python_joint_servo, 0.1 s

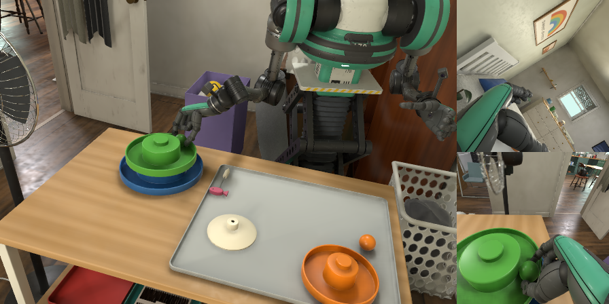R joints -10 0 31 128 144 96 -76, 269 -528 74, 36 -34 -87, -68 -73 1, 20, tips 15 23 124, 15 71 125, 6 44 68, -10 42 60, -21 40 55. L joints -25 14 -7 137 70 -10 35, 410 87 259, 46 -87 17, -88 -47 -4, 96, tips 15 12 123, 21 -106 124, 4 -106 125, -13 -107 122, -28 -104 102. Torso joints 273. Base. Camera 1243 -466 655, -84 7 -54, 4 100 7
right.servo_j([-0.170, -0.008, 0.537, 2.242, 2.509, 1.671, -1.330])
right.gripper.move(0.020)
right.move_thumb(0.015, 0.023, 0.124)
right.move_index(0.015, 0.071, 0.125)
right.move_middle(0.006, 0.044, 0.068)
right.move_ring(-0.010, 0.042, 0.060)
right.move_little(-0.021, 0.040, 0.055)
left.servo_j([-0.444, 0.246, -0.127, 2.396, 1.219, -0.173, 0.602])
left.gripper.move(0.096)
left.move_thumb(0.015, 0.012, 0.123)
left.move_index(0.021, -0.106, 0.124)
left.move_middle(0.004, -0.106, 0.125)
left.move_ring(-0.013, -0.107, 0.122)
left.move_little(-0.028, -0.104, 0.102)
torso.move(0.273)
base.move(0.000, 0.000, 0.000)

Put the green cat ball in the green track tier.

right.servo_j([-0.169, -0.008, 0.537, 2.240, 2.509, 1.670, -1.329])
right.gripper.move(0.021)
right.move_thumb(0.015, 0.022, 0.124)
right.move_index(0.015, 0.072, 0.125)
right.move_ring(-0.010, 0.042, 0.059)
right.move_little(-0.021, 0.040, 0.054)
